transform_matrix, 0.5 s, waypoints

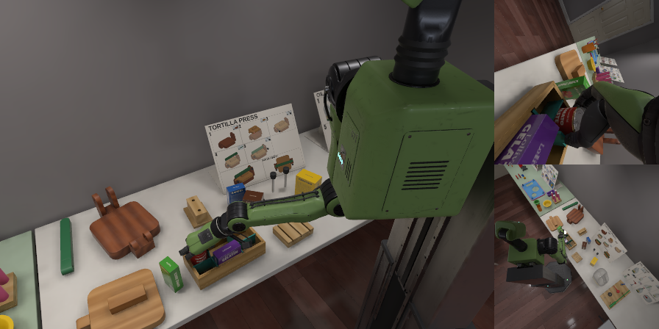R 473 -233 830, 30 -46 -83, 85 52 2, 47, tips 15 13 124, 23 75 125, 5 74 125, -10 43 56. Base. Camera 303 457 1668, 0 -81 -59, -100 3 -3
matrix: -0.420 0.855 0.304 0.473 0.720 0.518 -0.462 -0.233 -0.553 0.025 -0.833 0.830; gripper: 0.047; thumb: 0.015 0.013 0.124; index: 0.023 0.075 0.125; middle: 0.005 0.074 0.125; ring: -0.010 0.043 0.056
base: 0.000 0.000 0.000

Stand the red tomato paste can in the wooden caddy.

matrix: -0.415 0.855 0.310 0.471 0.712 0.517 -0.475 -0.233 -0.566 0.023 -0.824 0.830; gripper: 0.032; thumb: 0.018 0.051 0.114; index: 0.022 0.057 0.121; middle: 0.005 0.054 0.118
base: 0.000 0.000 -0.001
